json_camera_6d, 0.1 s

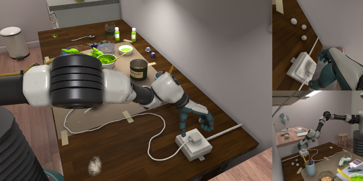R 215 145 716, 14 95 28, 92 -23 31, 75, tips 15 0 124, 21 90 125, 4 90 125, -13 90 121, -27 90 109. Camera 662, 1 -76 -65
{"arm": {"position": [0.215, 0.145, 0.716], "rotation": [-0.362, -0.209, 0.909, 0.922, -0.229, 0.314], "gripper": 0.075, "thumb": [0.015, 0.000, 0.124], "index": [0.021, 0.090, 0.125], "middle": [0.004, 0.090, 0.125], "ring": [-0.013, 0.090, 0.121], "little": [-0.027, 0.090, 0.109]}}

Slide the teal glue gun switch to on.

{"arm": {"position": [0.186, 0.118, 0.722], "rotation": [-0.447, -0.183, 0.876, 0.876, -0.289, 0.386], "gripper": 0.071, "thumb": [0.015, 0.003, 0.125], "index": [0.021, 0.090, 0.125], "middle": [0.004, 0.089, 0.125], "ring": [-0.012, 0.089, 0.122], "little": [-0.027, 0.090, 0.109]}}
